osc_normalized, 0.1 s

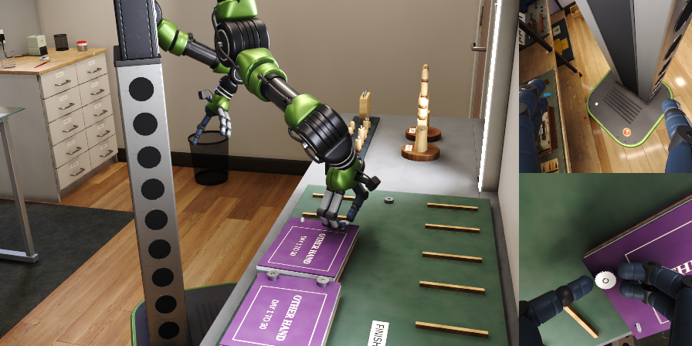R 253 -599 52, 0 -1 -100, -84 -54 0, 25, tips 0 -21 129, 12 20 130, -12 21 131. L 79 133 35, -36 -61 -70, -58 74 -35, 126, tips 0 75 145, 12 -74 147, -12 -74 147. Base. Camera -147 -1640 612, 20 91 -37, 97 -23 -4

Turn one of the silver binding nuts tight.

[0.000, -0.002, -0.012, -0.014, 0.011, 0.004, 0.58, 0.000, -0.008, 0.003, 0.000, 0.000, 0.000, 0.000, 0.000, 0.000, 0.000, 0.000, 0.000, 0.000, 0.000, 0.000, -1.00, 0.000, 0.000, 0.000, 0.000, 0.000, 0.000, 0.000, 0.000, 0.000, 0.000, 0.000, 0.000]
